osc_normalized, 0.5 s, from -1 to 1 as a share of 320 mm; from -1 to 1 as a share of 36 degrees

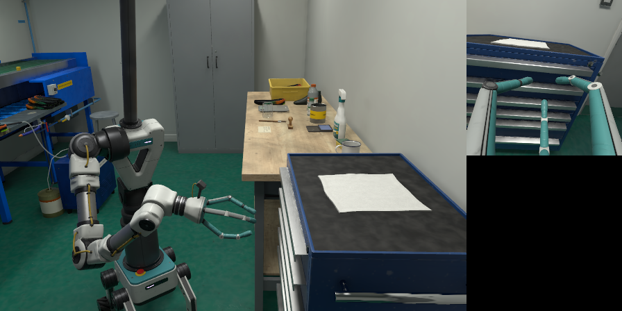R 723 113 66, 62 76 -22, 65 -65 -39, 59, tips 0 -36 200, 31 18 200, -31 18 200. Base. Camera 1495 -468 646, -78 52 -35, 57 82 -2

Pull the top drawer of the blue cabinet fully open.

[0.062, 0.082, 0.006, 0.089, 0.087, -0.005, 0.33, 0.000, 0.000, 0.000, 0.000, 0.000, 0.000, 0.000, 0.000, 0.000, 0.000, 0.000, 0.000]
